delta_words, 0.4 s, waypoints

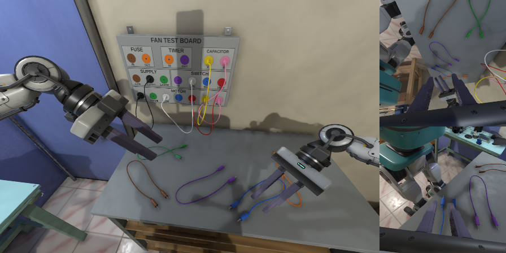R 213 436 170, -63 71 -32, -46 0 89, 31. L -97 281 250, 71 71 -6, 9 0 100, 49. Base. Head 0 40. Camera 503, 0 64 77, 100 0 0

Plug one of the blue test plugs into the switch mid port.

R left 34 down 51 near 17 tipaway 0 L right 0 tipaway 0 B500500500
